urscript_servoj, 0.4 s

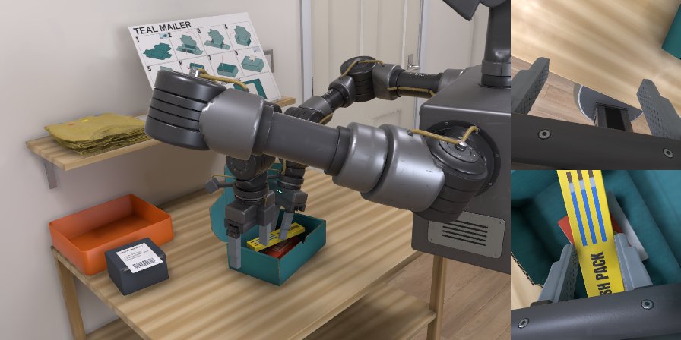R joints 92 11 -109 95 -52 -4 -77, 534 1 79, 12 32 -94, 94 -35 0, 38. L joints 115 36 -116 129 -70 4 0, 439 244 177, 8 0 -100, 0 -100 0, 91. Torso joints 730. Camera -114 964 714, 55 -75 -37, -82 -57 -6
servoj([1.6134, 0.1976, -1.8989, 1.6539, -0.9093, -0.0647, -1.3424]) # right
rq_move(167) # right
servoj([2.0007, 0.6348, -2.0193, 2.2576, -1.2132, 0.0692, 0.0037]) # left
rq_move(44) # left
set_torso([0.730])

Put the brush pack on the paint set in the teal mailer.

servoj([1.5634, 0.1897, -1.9206, 1.6207, -0.8766, -0.0960, -1.3788]) # right
rq_move(188) # right
servoj([2.0003, 0.6348, -2.0196, 2.2568, -1.2130, 0.0692, 0.0028]) # left
